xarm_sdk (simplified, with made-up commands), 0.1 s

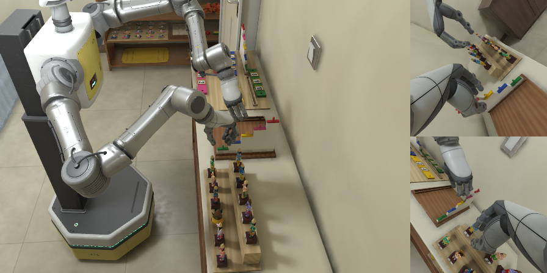R 630 -338 235, 0 1 -100, 90 44 1, 28, tips 15 29 134, 25 72 135, 6 73 135, -11 73 131. L 701 -149 192, 41 7 -91, -12 99 2, 27, tips 15 -29 134, 25 -72 136, 6 -72 135, -12 -73 131. Base. Camera 605 -1190 1045, -2 73 -68, 100 4 1
right.set_servo_cartesian([630.3, -338.3, 235.4, 179.7, -0.2, 116.2])
right.set_gripper_position(226)
right.move_thumb(15.0, 28.9, 133.9)
right.move_index(24.7, 72.4, 135.5)
right.move_middle(6.3, 73.1, 134.9)
right.move_ring(-11.2, 73.4, 131.3)
left.set_servo_cartesian([700.9, -149.3, 192.1, 178.5, 24.2, -173.7])
left.set_gripper_position(225)
left.move_thumb(14.9, -28.6, 134.3)
left.move_index(25.2, -72.4, 135.7)
left.move_middle(6.0, -72.1, 135.4)
left.move_ring(-11.7, -73.1, 131.2)
base.move(0.0, 0.0, 0.0)

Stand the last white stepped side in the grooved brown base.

right.set_servo_cartesian([630.3, -337.7, 235.5, 179.7, -0.1, 116.2])
right.set_gripper_position(230)
right.move_thumb(15.1, 28.6, 133.6)
right.move_index(24.7, 73.1, 135.2)
right.move_middle(6.8, 72.9, 135.0)
right.move_ring(-11.2, 73.6, 131.3)
left.set_servo_cartesian([662.0, -105.7, 197.3, 178.9, 23.6, -166.0])
left.set_gripper_position(228)
left.move_thumb(14.8, -27.8, 134.3)
